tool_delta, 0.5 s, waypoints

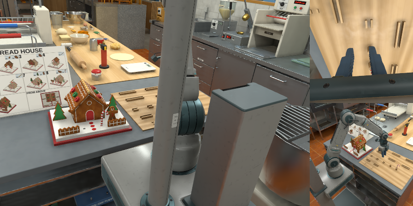R 116 459 1121, 11 99 6, -49 0 87, 26. Base. Camera 603, 4 46 89, 100 -8 0

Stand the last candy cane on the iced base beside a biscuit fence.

R365525552499485499500 B500500500
